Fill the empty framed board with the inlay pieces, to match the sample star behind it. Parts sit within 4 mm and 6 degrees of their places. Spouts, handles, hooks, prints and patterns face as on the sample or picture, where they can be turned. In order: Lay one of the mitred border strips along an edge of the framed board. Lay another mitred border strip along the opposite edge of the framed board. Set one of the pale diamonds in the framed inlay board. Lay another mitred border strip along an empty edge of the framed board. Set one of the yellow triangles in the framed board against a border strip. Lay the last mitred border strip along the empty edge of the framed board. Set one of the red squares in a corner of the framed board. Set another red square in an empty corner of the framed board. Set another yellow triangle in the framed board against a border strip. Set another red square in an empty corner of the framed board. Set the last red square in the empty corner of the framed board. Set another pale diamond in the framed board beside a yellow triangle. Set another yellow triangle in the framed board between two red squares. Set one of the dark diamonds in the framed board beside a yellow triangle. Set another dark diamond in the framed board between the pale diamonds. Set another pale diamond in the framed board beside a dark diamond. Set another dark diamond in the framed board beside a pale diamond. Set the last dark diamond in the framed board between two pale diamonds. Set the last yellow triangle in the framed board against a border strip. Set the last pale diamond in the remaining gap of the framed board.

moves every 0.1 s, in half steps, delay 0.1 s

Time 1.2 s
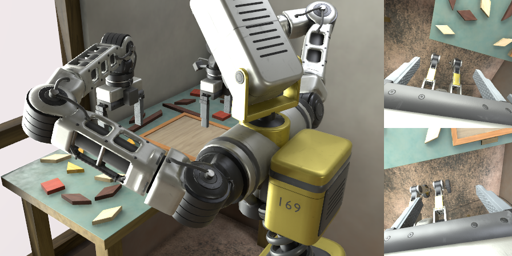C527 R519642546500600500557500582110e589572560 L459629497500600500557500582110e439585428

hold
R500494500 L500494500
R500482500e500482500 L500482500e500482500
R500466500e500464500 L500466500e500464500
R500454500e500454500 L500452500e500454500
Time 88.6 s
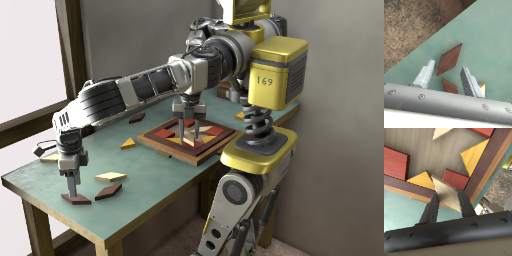C527 R498682593499600500600501493038e510606661 L417688518500600500492500600054e454597468

R531514558500476500500
R520512540500484500500
R510506522500490500500
R503502508501496499500
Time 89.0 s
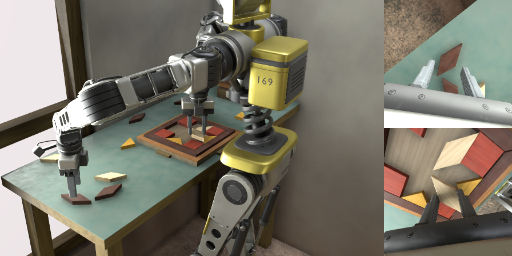C527 R505685606499600500599501513038e520603671 L417688518500600500492500600054e454596468

hold
hold
hold
R500504500
R500508500
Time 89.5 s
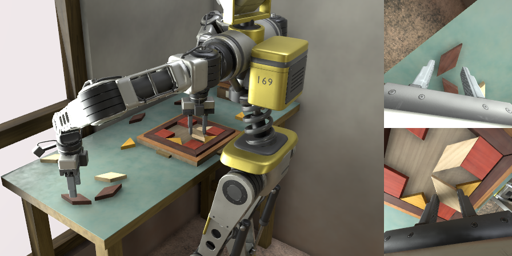C527 R506685607500600500599500513038e520603672 L417688518500600500492500600054e454596468

R499510501
R499510501
R500512500
R500512500
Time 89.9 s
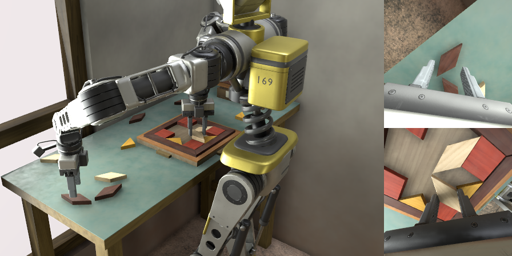C527 R505687607500600500599500513038e520604671 L417688518500600500492500600054e454596468

R500510500
R500506500
hold
R499502499
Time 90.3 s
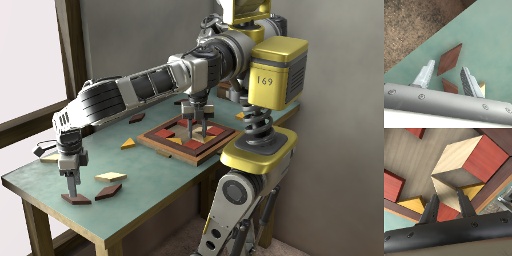C527 R505689607500600500599500513038e520605671 L417688518500600500492500600054e454596468

hold
R500500500
R500498500500500500510
R500500500500500500508
R500500500
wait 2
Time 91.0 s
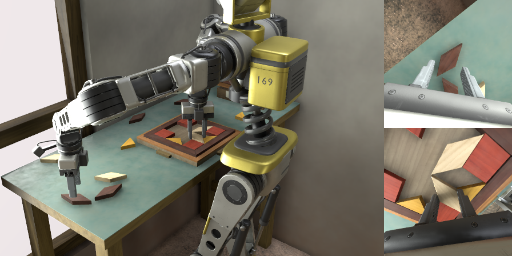C527 R505689607500600500599500513038e520605671 L417688518500600500492500600054e454596468

hold
R500498500
R500492500
R496486499500502500500
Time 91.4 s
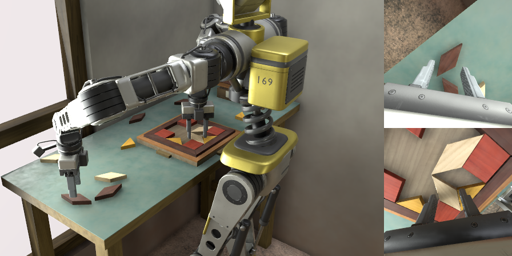C527 R505689607500600500599500513046e520605671 L417688518500600500492500600054e454596468

R482480499500504500500
R463478499500508500508
R436482496500514500500
R415490496500518500500
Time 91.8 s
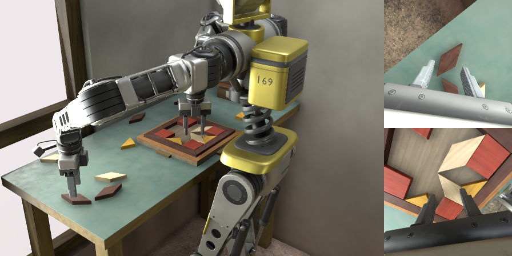C527 R501685607500600500599500510054e519603671 L417688518500600500492500600054e454596468

R404496496500520500500
R398500497500522500500
R395502494499522501500
R394502495499522501500
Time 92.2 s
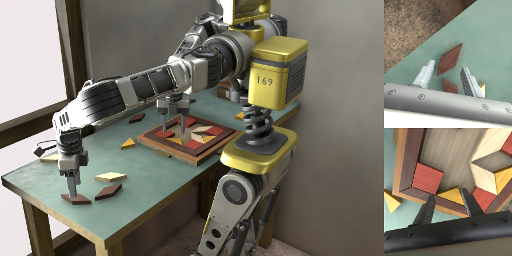C527 R482684605500600500600500495054e513603665 L417688518500600500492500600054e454596468

R394506495500524500500
R396512495500522500500
R406514496500520503500
R419514497500518503500
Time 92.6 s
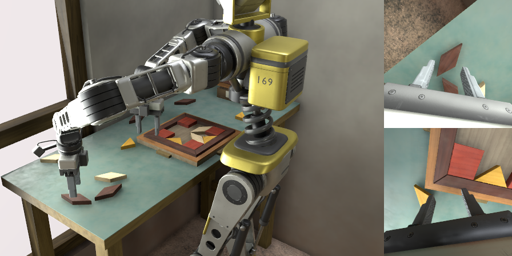C527 R459685604501600500598499479054e505606654 L417688518500600500492500600054e454596468

R442512499501512501500
R465510500501508501500
R484506499
hold
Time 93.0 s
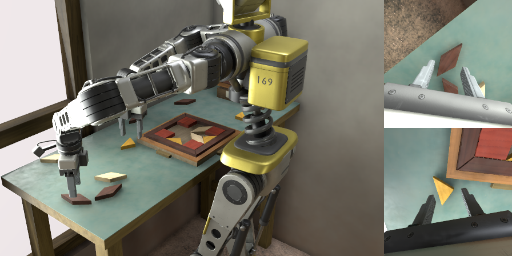C527 R446688603500600500595500469054e500610644 L417688518500600500492500600054e454596468

hold
hold
R499506501
R499514501
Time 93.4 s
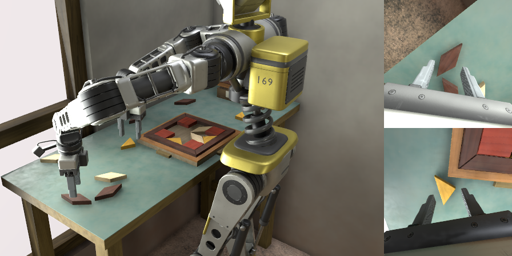C527 R445688603500600500595500469054e500610644 L417688518500600500492500600054e454596468

R499522501
R499526501
R500526500
R500518500
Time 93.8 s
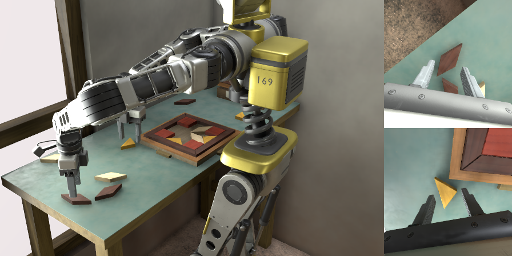C527 R445692604500600500595500469054e500612643 L417688518500600500492500600054e454596468

R500510500
hold
hold
hold
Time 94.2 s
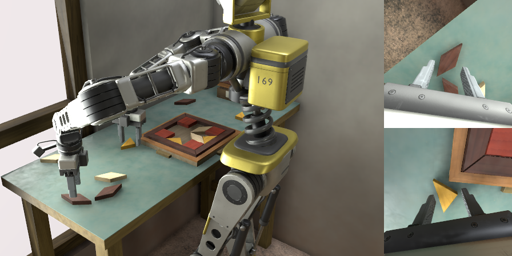C527 R445695604500600500595500469054e500614642 L417688518500600500492500600054e454596468

R500498500500500500460
R500500500499500499460
R500500500499500499462
hold
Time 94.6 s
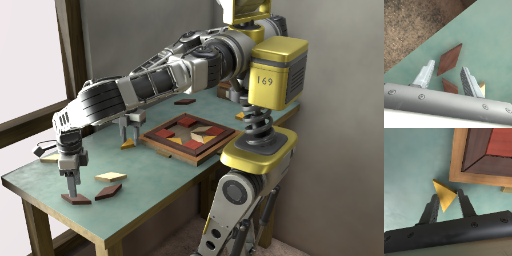C527 R445695604500600500595500469037e500614642 L417688518500600500492500600054e454596468

R500494500
R501480501
R510464507500502500500
R522450515500504500500
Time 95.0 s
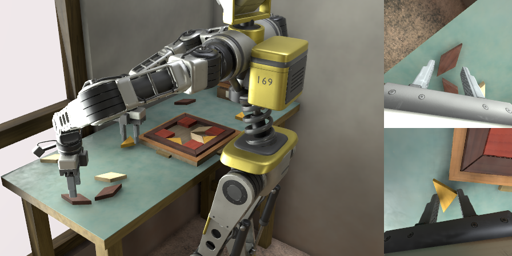C527 R445692604500600500595500469037e500613643 L417688518500600500492500600054e454596468

R538448526500510500500e520456556 L500500500
R559454540500516500500
R575470549500518500500
R582486553500520500500
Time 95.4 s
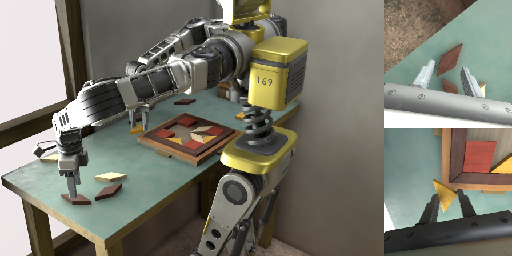C527 R455682610499600500592501460037e505604654 L417688518500600500492500600054e454597468

R583502554500520497500
R583510554500520497500
R580514551500520497500
R572514546500518500500
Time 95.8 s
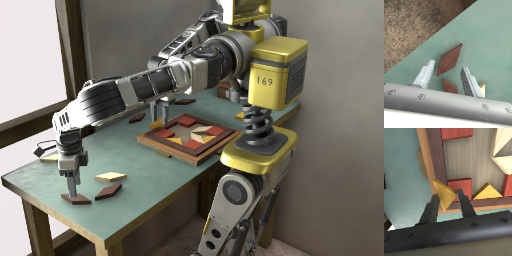C527 R471682621500600500586500449037e518602670 L417688518500600500492500600054e454597468

R556514537500514500500
R535512524500508500500
R520508513501504499500
hold
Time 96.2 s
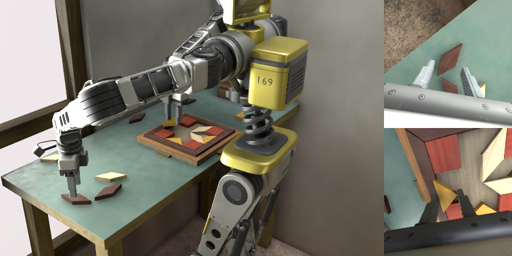C527 R483685629500600500580500440037e529602678 L417688518500600500492500600054e454597468

hold
hold
R500504500500502500500 L500508500
R500508500 L499516501
R500510500 L499524501
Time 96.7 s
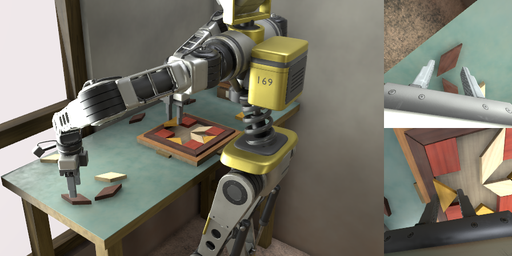C527 R484685629500600500580500440037e529602678 L417688518500600500492500600054e454597468

R497510500 L500526500
R499512499 L500524500
R500512500 L500518500
R500510500 L500510500
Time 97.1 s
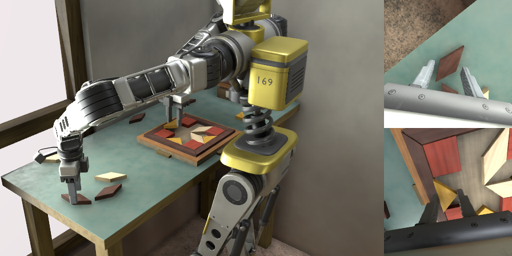C527 R484688629500600500579500439037e529604677 L417694519500600500492500600054e452598470

R500508500
hold
hold
hold
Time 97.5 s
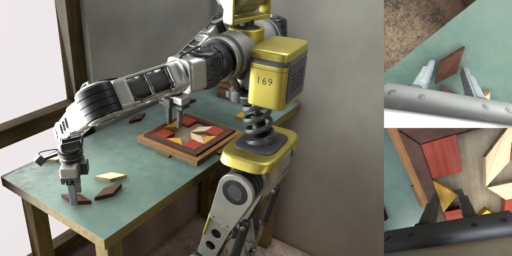C527 R484689629500600500579500439037e529605677 L417695518500600500492500600054e451598471

R500500500500500500510 L500500500500500500460
R500500500500500500509 L500500500500500500460
L500500500500500500460
L500500500500500500490
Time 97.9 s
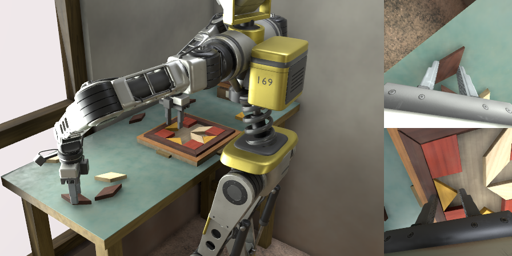C527 R484689629500600500579500439046e529605677 L417695518500600500492500600038e452598471

R500496500 L500492500500500500490
R499490501 L501480501500500500490
R500482508 L508464510
R502476518 L517452523
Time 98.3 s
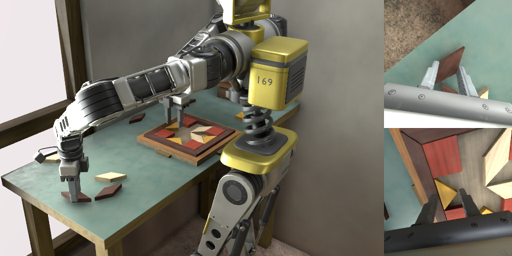C527 R484688629500600500579500439046e529604677 L417692519500600500492500600038e452598470

R504478531500502500508 L530448544
R505486545e526478516 L544454564
R507494558500502500500e535484518 L554468581
R506498565500504500500 L560486589
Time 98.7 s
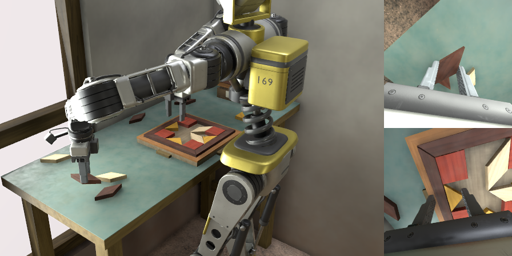C527 R485684637500600500579500438054e533600680 L425682530499600500492500600038e452596470

R507502566 L563498592500498500500e455496559
R507502566500504500500 L565500592e453496573
R509500568500504500500 L563500592
R509500568500504500500 L565500592501498499500
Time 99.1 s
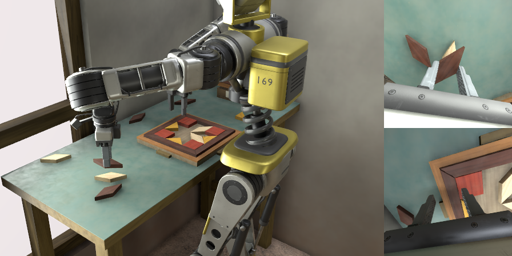C527 R486684651500600500577500436054e542599684 L438681549499600499491500600038e443595482

R507500566500504500500 L564500590
R507500566500504500500 L563500592
R507500566 L563500592500498500500e477510612
R507500566500504500500 L563500592e484508610
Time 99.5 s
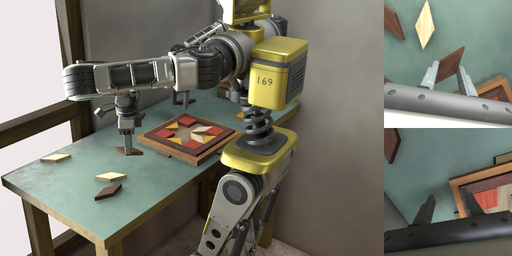C527 R488684666500600500575500434054e549599686 L451681569500600500490500599038e435598502

R507500566 L563500592e494512608
R507500566501504499500 L564500593501498499500e504514609
R507500566501504499500 L563500592
R507502566500504500500 L563500592
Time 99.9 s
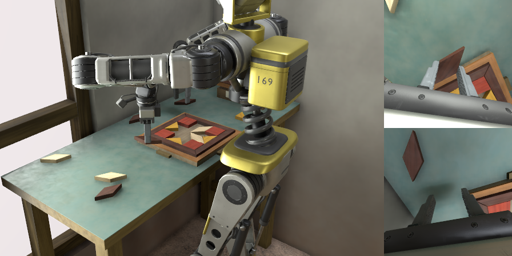C527 R489684680500600500573499432054e554598687 L465681589500600499488501599038e434600526

R507504566 L564504590
R507508566500504500500 L564510590
R509512562 L559512586500498500500
R507516555500504500500 L553514578
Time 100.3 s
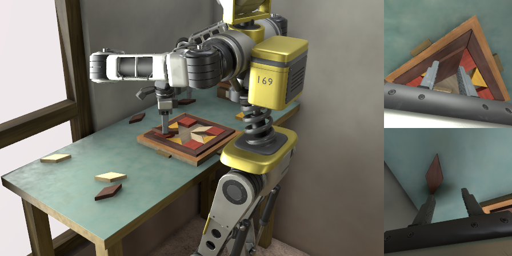C527 R491685694500600499571499430054e556599687 L478683609500600499488501599038e440605549

R506514544 L541512562
R503510530 L528510541
R499504516 L514506521503500500500
hold
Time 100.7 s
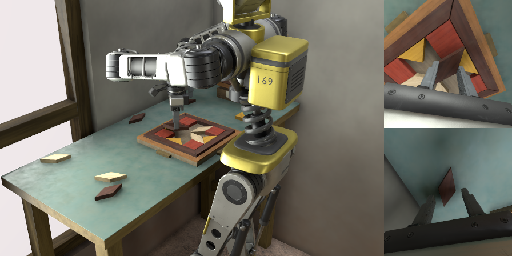C527 R492688703500600499570499429054e555601687 L486685620500600499487501599038e448608563

L500500500
hold
hold
R501508501 L500504500
R501516501 L500508500
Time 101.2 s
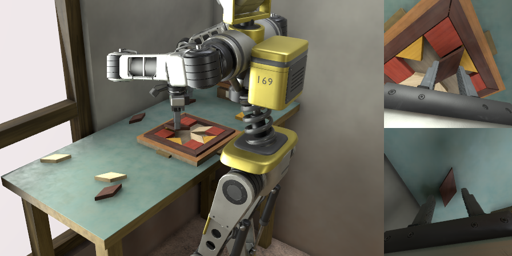C527 R492688703500600499570499429054e555602687 L487685621500600500487500599038e449609563

R501524499 L500510500
R499526499501502501500 L499510501
R500524500 L499512501
R500518500 L500512500
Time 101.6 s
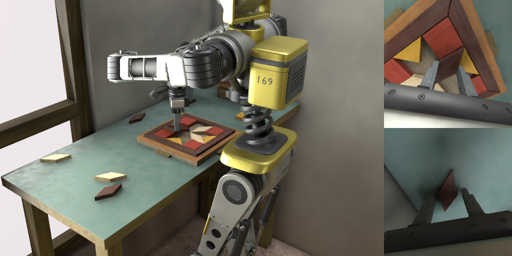C527 R492693703500600500570500428054e554604687 L486687621500600500487500599038e449610563

R500510500 L500510500500498500500
L500508500
hold
hold
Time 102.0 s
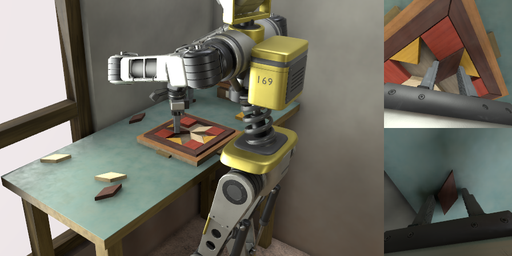C527 R492695703500600500570500428054e553605686 L486689621500600500486500599038e450611563

hold
R500500500500500500460 L500500500500500500510
R500500500500500500460 L500500500500500500508
R500500500500500500460
R500500500500500500490
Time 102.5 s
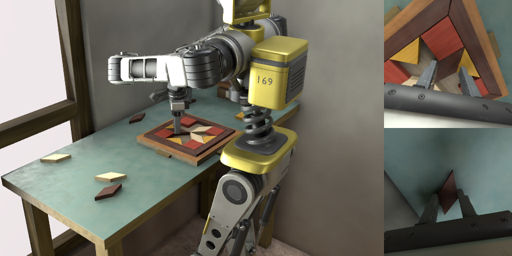C527 R492695703500600500570500428038e553605686 L486689621500600500486500599046e450611563

R500492500500500500490 L499496499
R501480499500500500490 L499490499
R502464491e514474505 L488482495
R505450477500504500500 L473476489500502500500
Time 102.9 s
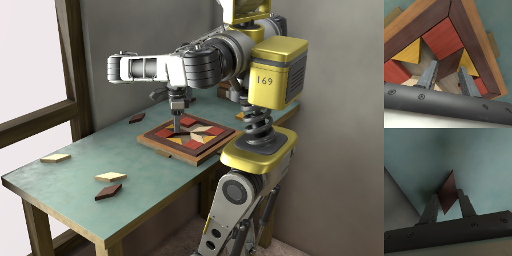C527 R492692703500600500570500428038e554604687 L486688621500600500486500599046e449611563

R508446459500510500500 L451478480500504500508
R513454439500514500500 L431486469500504500500
R516470423499516499500 L413494462500504500500
R518486414499518499500 L403498458500506500500
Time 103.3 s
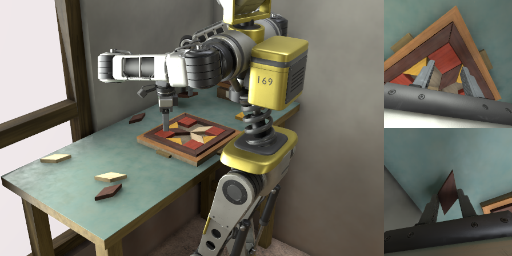C527 R494682692499600500564501423038e559598688 L474684615500600500489500599054e444607556

R518496411499518499500 L399500457500506500500
R518500411500518500500 L399500457500506500500
R520500413500518500500 L399500457500506500500
R521502411499518499500e494498500 L397500455499506501500
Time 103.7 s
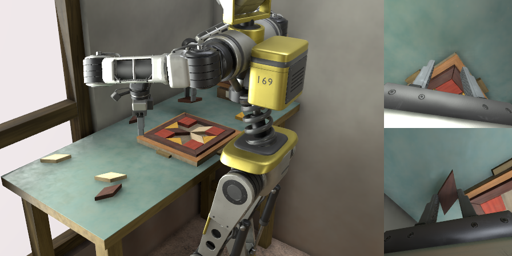C527 R498681673500600500553501415038e563597688 L453684606500600500493500600054e437605542

R520502410499520499500e484498499 L397500455499506501500
R517500410500520500500 L400500455500504500500
R518500411500518500500 L400500455500504500500
R520500413500518500500 L399502457500506500500
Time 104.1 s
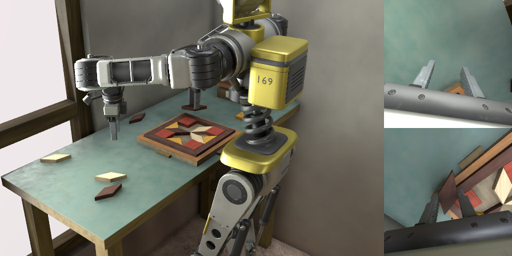C527 R502681657500600500543500410038e560597688 L433684598500600500497500600054e434603530

R518500411499520499500 L399502457500506500500
R518500411499520499500 L399502457500506500500
R518504411500518500500 L399504457499506501500
R518510411499518501500e441528482 L399508457499506501500
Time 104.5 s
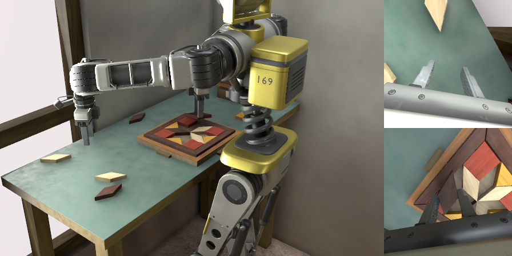C527 R507681635501600501528500404038e552600687 L409684587500600500501500600054e434604524

R517514418499518501500e441530479 L406512458500506500500
R516514426499516499500e442532475 L415514463500506500500
R513512441499514499500 L434512472
R508510461500510500500 L457510482500504503500
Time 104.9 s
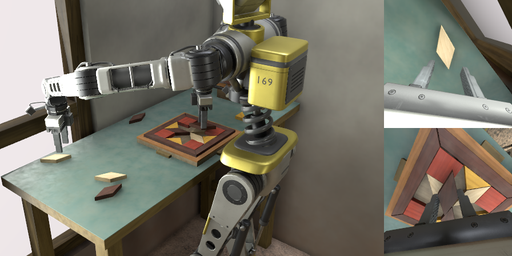C527 R511684618501600500517500401038e539607682 L390687578501600500505500600054e435607527

R505508480 L476506491
L490502496
hold
R500500500
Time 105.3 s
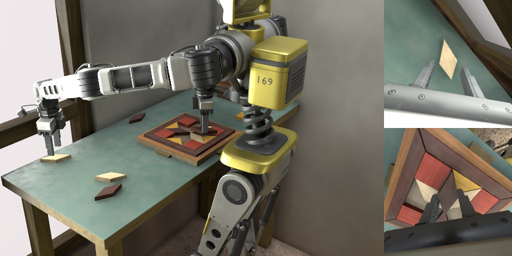C527 R512685614500600500514500401038e535610679 L385688576500600500507500600054e435609530

hold
L500504500
R500504500500502500500 L500510500
R500508500 L500520500
R500512500 L500526500
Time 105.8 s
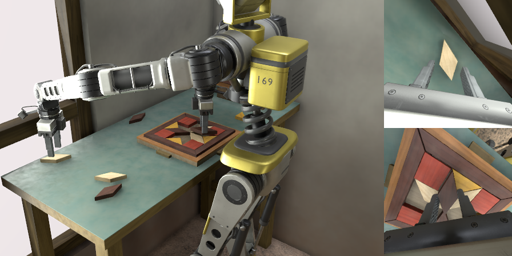C527 R512686614500600500513500401038e535611679 L385690576500600500507500600054e436610530

R500512500 L500526500500498500500
R500512500 L500522500
R500510500 L500514503
R500508500
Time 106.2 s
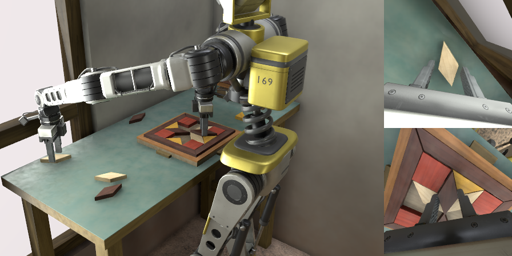C527 R511688614500600500513500401038e535612679 L385695576500600500506500600054e437613533

L500500500
R500502500
hold
hold
hold
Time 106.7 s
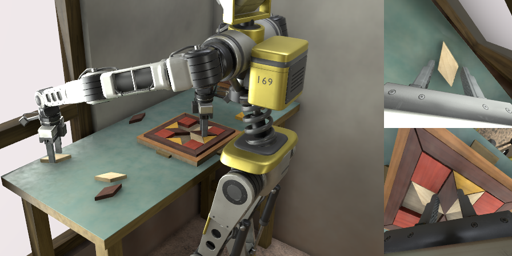C527 R511689614500600500513500401038e535613679 L385695576500600500506500600054e437614533

R500500500500500500510 L500500500500500500460
R500500500500500500508 L500500500500500500460
L500500500500500500460
L500500500500500500490
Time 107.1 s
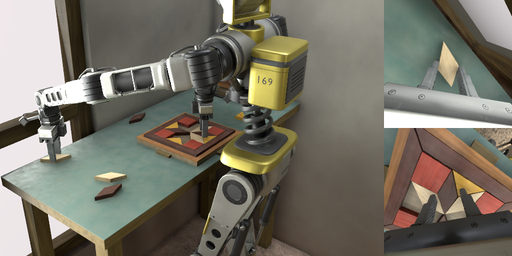C527 R511689614500600500513500401046e535613679 L385695576500600500506500600038e437614533

R499496501 L500494500500500500490
R499490501 L501482499500500500490
R493482505500496500500 L510464504
R485476511500490500500 L526450510
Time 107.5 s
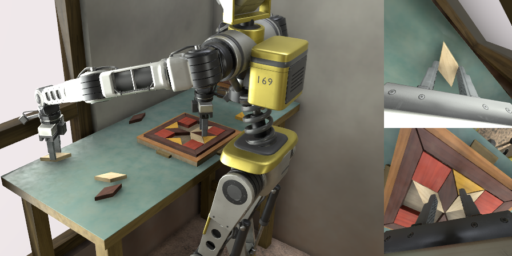C527 R511688614500600500513500401046e535612679 L386692576500600500506500600038e437612532

R470478521500482500540 L550448516501498499500
R458488532500474500540 L572454522501496499500
R447494538500470500526 L588468528499494499500e493464472
R441498541499466501500e494470503 L599486533499494499500
